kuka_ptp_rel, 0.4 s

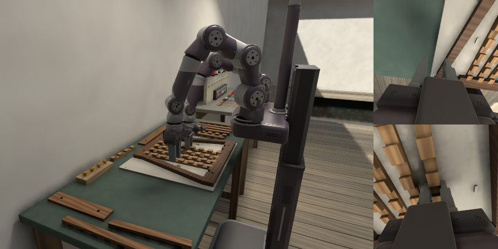R joints -40 53 15 91 0 22 40, 377 79 29, -1 -1 -100, 1 -100 1, 22. L joints 39 12 42 103 1 23 -39, 311 390 131, 0 0 -100, 0 -100 0, 34. Torso joints 798. Base. Camera -57 1148 566, 36 -87 -33, -92 -39 1

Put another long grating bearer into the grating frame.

R: PTP_REL {A1 0.10, A2 0.08, A3 0.33, A4 0.20, A5 0.08, A6 -0.92, A7 -0.11}
R: GRIP(0.0)
L: PTP_REL {A1 -0.04, A2 -0.03, A3 0.01, A4 0.03, A5 -0.03, A6 -0.01, A7 0.07}
